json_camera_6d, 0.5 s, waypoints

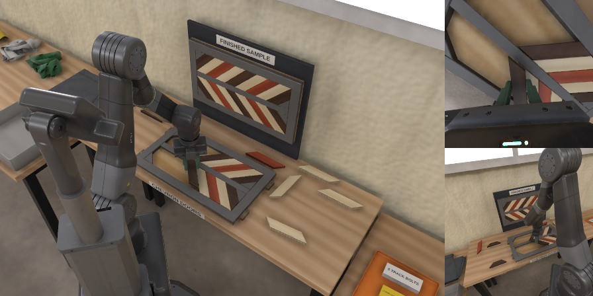R -110 64 1458, 0 71 70, 99 -10 10, 30. Base. Camera 1124, -1 -71 -70
{"arm": {"position": [-0.110, 0.064, 1.458], "rotation": [-0.139, -0.697, 0.704, 0.990, -0.099, 0.097], "gripper": 0.030}, "base": [0.000, 0.000, 0.000]}

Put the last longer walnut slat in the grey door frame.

{"arm": {"position": [-0.110, 0.066, 1.461], "rotation": [-0.137, -0.697, 0.704, 0.990, -0.099, 0.095], "gripper": 0.020}, "base": [0.000, 0.000, 0.000]}
